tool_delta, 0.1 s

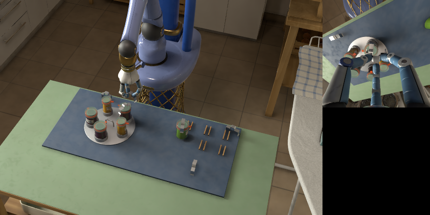R -104 1350 1402, 1 100 0, 33 0 -94, 21, tips 0 -20 146, 18 10 146, -12 7 144. Base. Camera 1537, 2 72 70, 100 -3 0

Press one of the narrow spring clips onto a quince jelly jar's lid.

R477481504500500519485t500503499i496495498m500500500 B500500500
